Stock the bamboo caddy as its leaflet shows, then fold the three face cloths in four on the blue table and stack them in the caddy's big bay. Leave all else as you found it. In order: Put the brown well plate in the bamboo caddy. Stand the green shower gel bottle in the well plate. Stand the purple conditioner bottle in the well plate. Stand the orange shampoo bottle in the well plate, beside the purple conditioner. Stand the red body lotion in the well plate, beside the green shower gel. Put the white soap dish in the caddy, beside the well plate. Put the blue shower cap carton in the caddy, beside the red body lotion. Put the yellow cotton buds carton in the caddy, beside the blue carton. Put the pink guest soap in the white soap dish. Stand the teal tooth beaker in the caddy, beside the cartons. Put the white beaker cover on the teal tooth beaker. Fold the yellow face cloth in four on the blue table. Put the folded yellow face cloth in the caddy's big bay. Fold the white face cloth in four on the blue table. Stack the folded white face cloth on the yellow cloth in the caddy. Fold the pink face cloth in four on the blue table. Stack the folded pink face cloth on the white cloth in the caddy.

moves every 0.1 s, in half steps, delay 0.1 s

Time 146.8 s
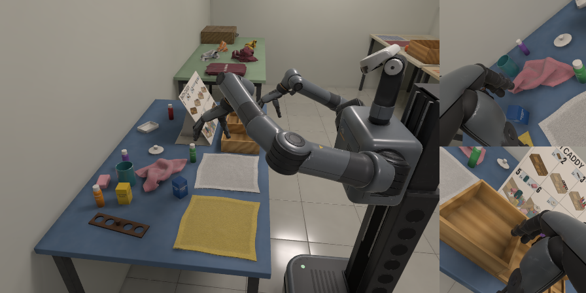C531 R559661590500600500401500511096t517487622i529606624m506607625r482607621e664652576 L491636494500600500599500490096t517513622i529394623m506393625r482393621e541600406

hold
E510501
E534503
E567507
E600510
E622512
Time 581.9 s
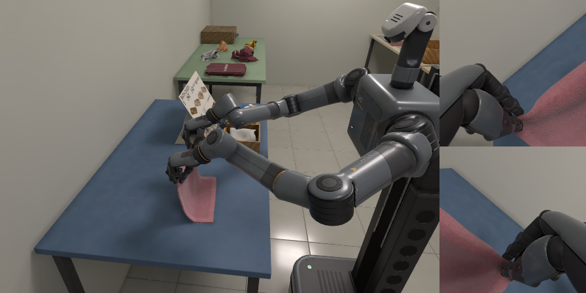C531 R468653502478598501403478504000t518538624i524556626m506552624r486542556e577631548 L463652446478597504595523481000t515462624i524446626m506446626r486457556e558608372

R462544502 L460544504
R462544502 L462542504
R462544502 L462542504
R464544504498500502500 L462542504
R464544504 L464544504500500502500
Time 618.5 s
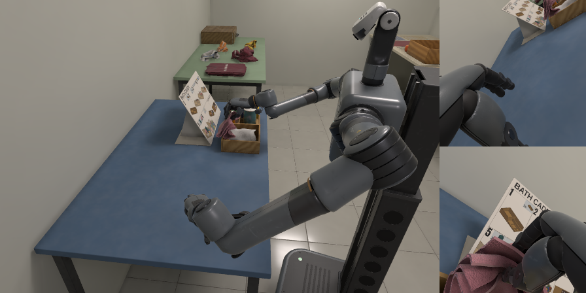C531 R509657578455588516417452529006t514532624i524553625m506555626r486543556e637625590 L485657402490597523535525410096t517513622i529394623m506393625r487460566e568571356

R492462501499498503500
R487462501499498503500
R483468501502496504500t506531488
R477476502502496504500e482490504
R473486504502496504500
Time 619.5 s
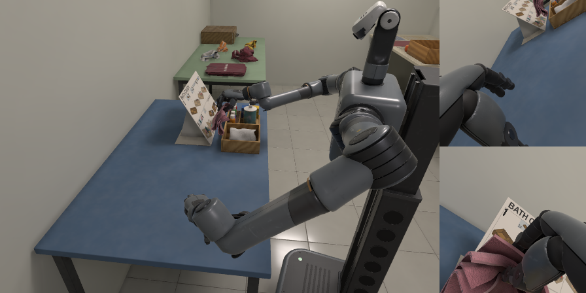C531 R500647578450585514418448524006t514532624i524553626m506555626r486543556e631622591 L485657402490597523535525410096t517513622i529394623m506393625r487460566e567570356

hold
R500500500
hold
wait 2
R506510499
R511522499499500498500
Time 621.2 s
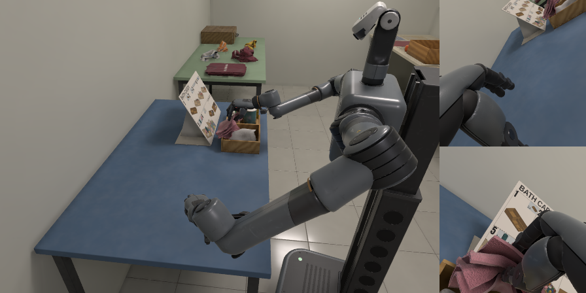C531 R514660578454588512415452522006t515532624i524553626m506555626r486543556e644622590 L485657402491597523535525410096t517513622i529394623m506393625r487460566e567571356

R535518499498494496500
R533518500500494496500
R529516500500494496500
R522514501498494496500
R513510500
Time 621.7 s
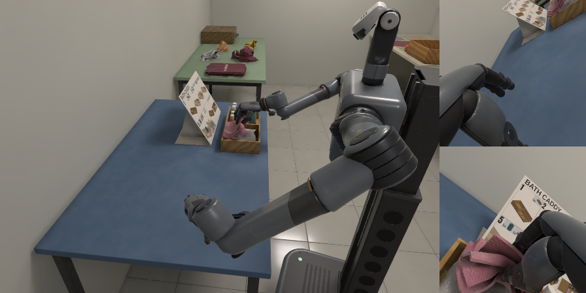C531 R524665577457590509412456517006t515532624i524553626m506555626r486543556e652617590 L485657402490597523535525410096t517513622i529394623m506393625r487460566e567571356

hold
hold
hold
hold
R509502500500498496500
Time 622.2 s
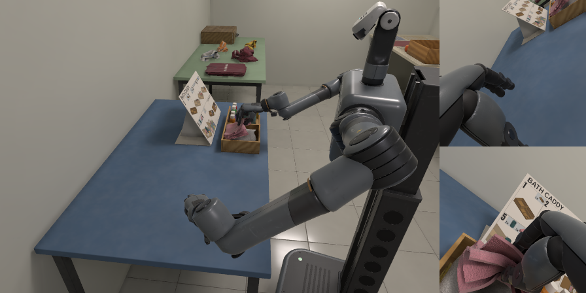C531 R525666577457590508411457516006t515532624i524553626m506555625r486543556e653617590 L485657402490597523535525410096t517513622i529394623m506393625r487460566e567571356

R520508500499498492500
R524512500499498487500
R523516498499496487500
R519518498497496488500
R515522500497496488500
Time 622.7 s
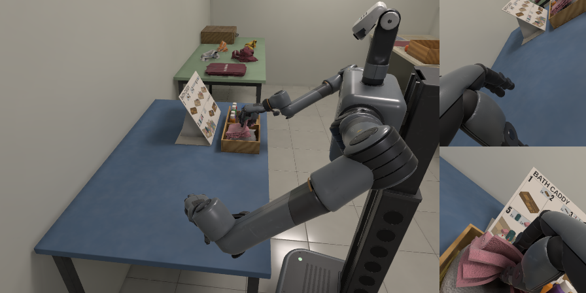C531 R530669577464593506408464515006t515531624i524553625m506554625r486543556e654610591 L485657402490597523535525410096t517513622i529394623m506393625r487460566e567571356

R509518500499498492500
R503516501500500496500
hold
R500502500
R502500499
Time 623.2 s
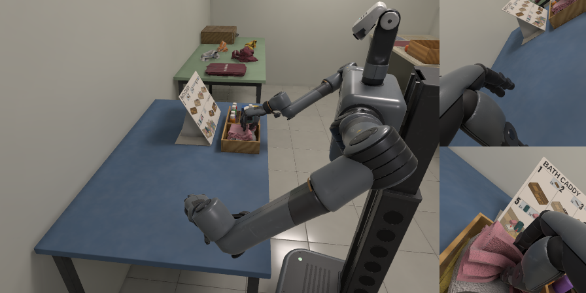C531 R532673577470595504406470514006t515531624i524553625m506554625r486543556e653609592 L485657402490597523535525410096t517513622i529394623m506393625r487460566e567571356

hold
hold
Rt505531488i499482493
R502498499499500498500t503521493i499491497m500494496r500499503
R502498499500500496500t502504498i501508501m500508499r500497506
R504496500t501493499i502517499m500514499r500499507
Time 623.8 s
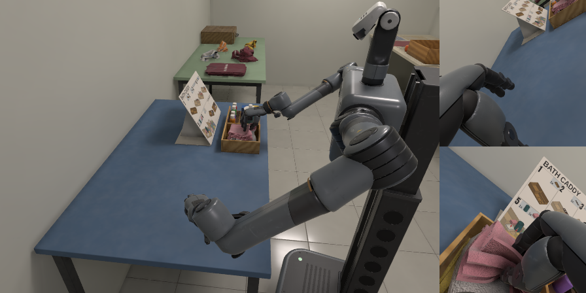C531 R532673577470595504406470514006t515531624i524552625m506554625r486542557e653608592 L485657402490597523535525410096t517513622i529394623m506393625r487460566e567571356

R506496499498500496500t502492500i502518500m500516500r500499506
R508494499498500496500t501491500i502516497m500513500r500500505
R510490498499498494500t500496500i501507498m500505500
R514488498499498492500t500499500i500501499m500499500
R516482497500500491500m500498500
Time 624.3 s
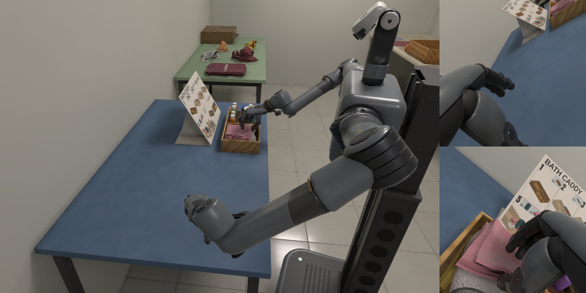C531 R534672577474597503404474514034t517522624i526573624m506573624r487540566e653603592 L485657402490597523535525410096t517513622i529394623m506393625r487460566e567571356

R518476496499500489500t500501500
R520470495499500487500
R518468496498500486500
R514464496497500484500
R509462496498500486500
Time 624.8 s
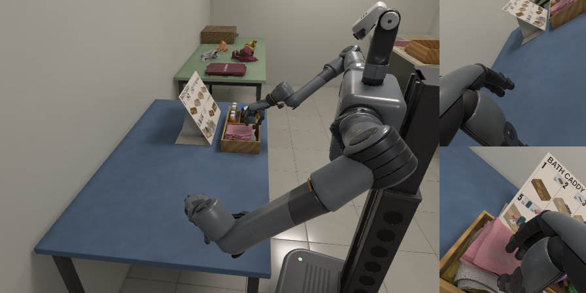C531 R540664576486599502402486515032t517523624i526571624m506571624r487541567e651585592 L485657402490597523535525410096t517513622i529394623m506393625r487460566e567571356

R505462496498498486500
R502464495499498487500
R500478496
hold
R500498500499500498500
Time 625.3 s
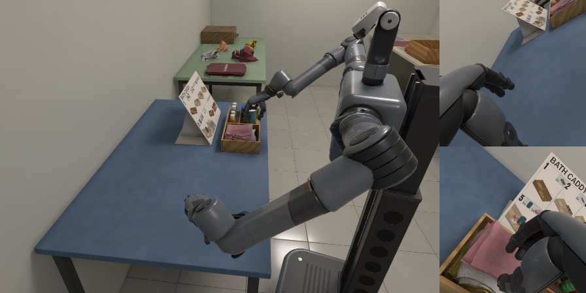C531 R541656575495600501401495514032t517523624i526571624m506571624r487541567e650579591 L485657402490597523535525410096t517513622i529394623m506393625r487460566e567571356

hold
hold
R495496489501500502500t500496500i500503500m500503500
R487490477t500491500i501509500m500509500
R482486466501502502500t500486500i501514500m500514500
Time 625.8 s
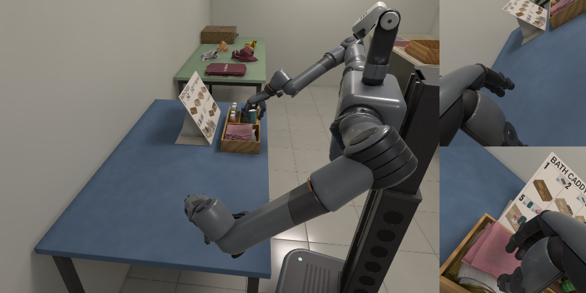C531 R540655574495600501401495514033t517522624i526572624m506572624r487541567e650579592 L485657402490597523535525410096t517513622i529394623m506393625r487460566e567571356

R478484462501502502500t500483500i502516500m500517500
R476484456500502504500t500482500i501515500m500517500
R475486450500502504500t500484500i502517500m500517500
R473492446502502504500t500485498i502516499m500516500e457562513
R472496444502502504500t500489498m500511500
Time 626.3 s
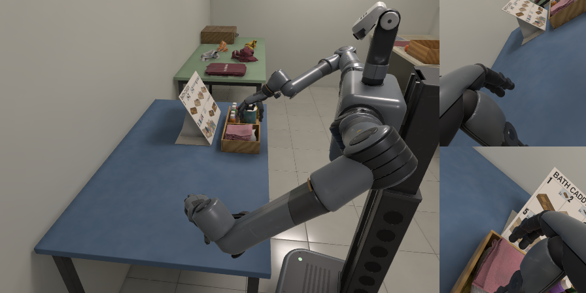C531 R534652563493600501402493516082t517498624i528596625m506596625r487541567e645592595 L485657402490597523535525410096t517513622i529394623m506393625r487460566e567571356

R472498443500502504500
R472500443
R472502444502502504500
R472502444
R472504444500502504500
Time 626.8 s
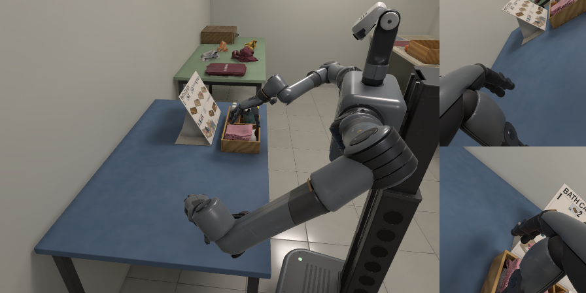C531 R526652546489599502402489518096t517487622i529606623m506607625r487541567e626612594 L485657402490597523535525410096t517513622i529394623m506393625r487460566e568571356

R474504444500502504500
R475506445501502502500
R476508447501502502500
R478508453500502504500
R482508460
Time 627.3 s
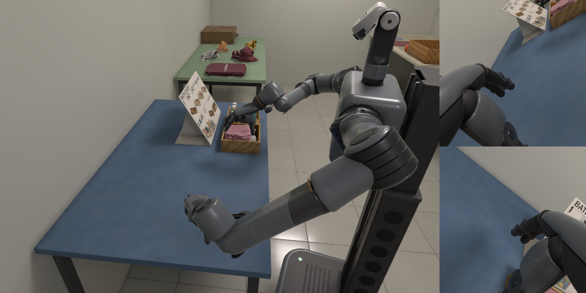C531 R519653532487599503403487520096t517487622i529606623m506607625r487541567e614622590 L485657402490597523535525410096t517513622i529394623m506393625r487460566e568571356

R485508467501502502500
R488506475
R493504485
hold
hold
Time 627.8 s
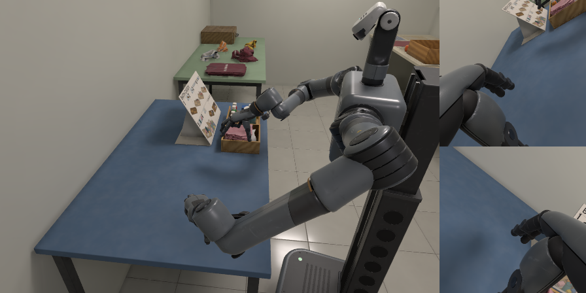C531 R515655524486599504403485521096t517487622i529606623m506607625r487541567e605626585 L485657402490597523535525410096t517513622i529394623m506393625r487460566e568571356

hold
hold
hold
hold
hold
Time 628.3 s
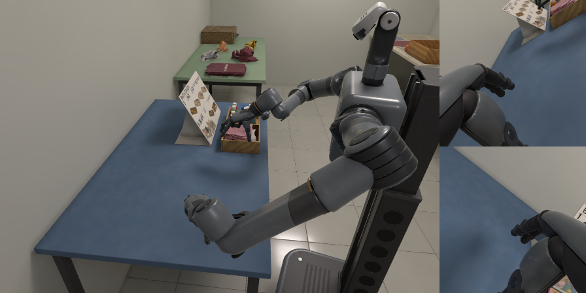C531 R515655524486599503403485521096t517487622i529606623m506607625r487541567e606626585 L485657402490597523535525410096t517513622i529394623m506393625r487460566e568571356

hold
hold
hold
hold
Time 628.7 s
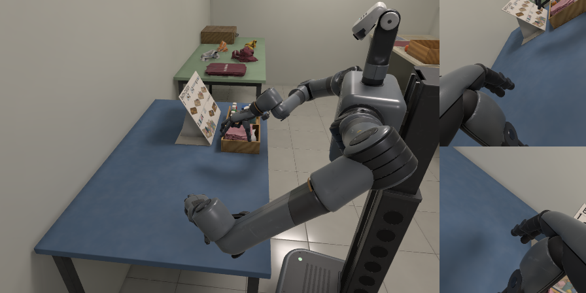C531 R515655525486599503403485521096t517487622i529606623m506607625r487541567e606626585 L485657402490597523535525410096t517513622i529394623m506393625r487460566e568571356

hold
hold
hold
hold
hold
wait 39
done
